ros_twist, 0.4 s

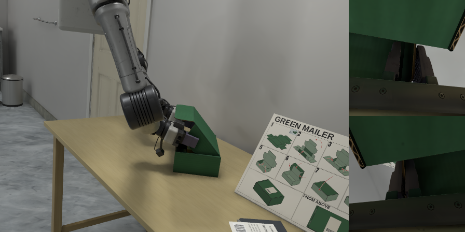R 388 -108 122, 95 -15 -29, 16 99 2, 2. L 417 116 123, 95 -11 -29, 11 99 -2, 22. Base. Camera 159 -1278 542, 12 96 -27, 99 -9 11

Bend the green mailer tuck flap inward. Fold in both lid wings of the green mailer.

right_twist: {linear: {x: 0.000, y: 0.000, z: 0.000}, angular: {x: 0.00, y: 0.00, z: 0.00}}
right_gripper: {position: 0.000}
left_twist: {linear: {x: -0.129, y: 0.023, z: 0.040}, angular: {x: 0.02, y: 0.00, z: -0.02}}
left_gripper: {position: 0.022}
cmd_vel: {linear: {x: 0.000, y: 0.000}, angular: {z: 0.000}}
